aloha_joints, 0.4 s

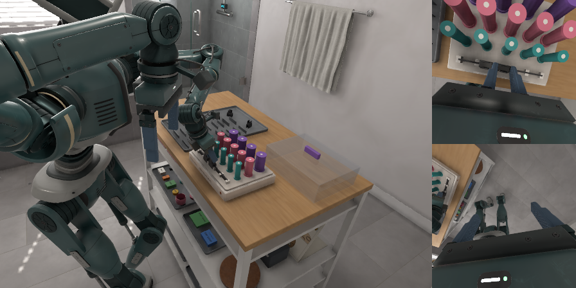R joints 147 52 -115 112 -51 98 -124, 349 -227 379, 0 0 -100, 0 -100 0, 110. L joints 95 30 -112 125 64 -91 139, 385 140 93, 33 28 -90, 64 -77 0, 26. Torso joints 409. Base. Camera 518 -667 662, -12 84 -53, 98 18 5
[1.654, 0.517, -1.959, 2.188, 1.125, -1.581, 2.427, 0.24, 2.562, 0.907, -2.004, 1.960, -0.897, 1.717, -2.171, 1.00, 0.409, 0.000, 0.000, 0.000]

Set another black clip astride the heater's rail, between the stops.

[1.752, 0.642, -1.906, 2.261, 1.220, -1.618, 2.357, 0.24, 2.563, 0.904, -2.003, 1.959, -0.896, 1.717, -2.170, 1.00, 0.408, 0.000, 0.000, 0.000]
